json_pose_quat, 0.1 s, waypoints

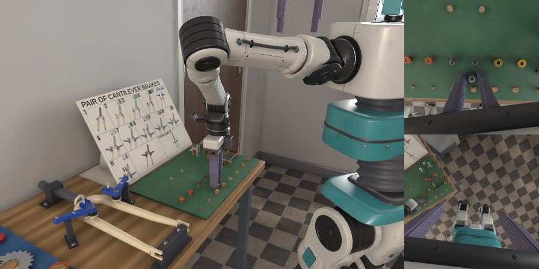R 365 72 470, 0 0 -100, 0 -100 0, 128. L 219 422 21, 0 0 -100, 77 -64 0, 26. Base. Camera -550 754 513, 87 -32 -37, -34 -94 1
{"right": {"position": [0.365, 0.072, 0.470], "rotation": [0.000, -1.000, 0.000, 0.000], "gripper": 0.128}, "left": {"position": [0.219, 0.422, 0.021], "rotation": [0.000, 0.905, 0.425, 0.002], "gripper": 0.026}, "base": [0.000, 0.000, 0.000]}

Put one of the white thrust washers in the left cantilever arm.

{"right": {"position": [0.365, 0.072, 0.469]}, "left": {"position": [0.218, 0.421, 0.020], "rotation": [0.000, 0.906, 0.423, 0.001], "gripper": 0.000}}
